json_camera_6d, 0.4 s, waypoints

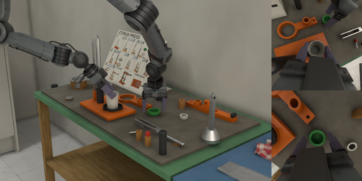R 80 78 1751, -2 83 56, 99 -5 12, 76. L -106 11 1752, 65 69 32, 12 33 -94, 56. Base. Camera 1467, -1 -94 -33
{"right": {"position": [0.080, 0.078, 1.751], "rotation": [-0.126, -0.563, 0.817, 0.992, -0.052, 0.118], "gripper": 0.076}, "left": {"position": [-0.106, 0.011, 1.752], "rotation": [0.753, -0.645, -0.131, 0.118, 0.328, -0.937], "gripper": 0.056}, "base": [0.000, 0.000, 0.000]}

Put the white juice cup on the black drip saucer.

{"right": {"position": [0.081, 0.083, 1.755], "rotation": [-0.128, -0.563, 0.817, 0.992, -0.056, 0.117], "gripper": 0.076}, "left": {"position": [-0.105, 0.014, 1.753], "rotation": [0.753, -0.644, -0.130, 0.118, 0.327, -0.938], "gripper": 0.047}, "base": [0.000, 0.000, 0.000]}
